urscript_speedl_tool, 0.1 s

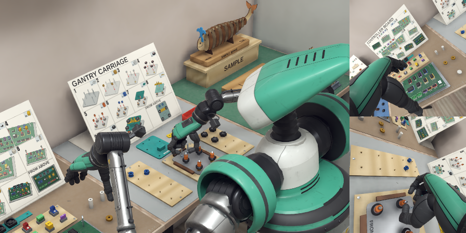R 19 1172 1616, 0 100 0, -99 1 -16, 14, tips 17 26 106, 18 67 108, 6 44 74, -10 40 66, -21 39 59. L -215 949 1169, 0 100 0, 73 0 -68, 96, tips 15 12 123, 21 -106 124, 4 -106 125, -13 -107 122, -28 -104 102. Base. Camera 2065, -1 53 85, 100 1 0

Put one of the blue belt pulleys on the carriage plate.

speedl(in_tool([0.027, 0.136, 0.004, 0.01, 0.01, 0.96]), a=5) # right
rq_move(214) # right
set_thumb([0.000, 0.000, 0.000]) # right
set_index([0.000, 0.000, 0.000]) # right
set_middle([0.000, 0.000, 0.000]) # right
set_ring([0.000, 0.000, 0.000]) # right
set_little([0.000, 0.000, 0.000]) # right
speedl(in_tool([0.000, 0.000, 0.000, 0.00, 0.00, 0.00]), a=5) # left
rq_move(0) # left
set_thumb([0.000, 0.000, 0.000]) # left
set_index([0.000, 0.000, 0.000]) # left
set_middle([0.000, 0.000, 0.000]) # left
set_ring([0.000, 0.000, 0.000]) # left
set_little([0.000, 0.000, 0.000]) # left
set_base([0.000, 0.000, 0.00])
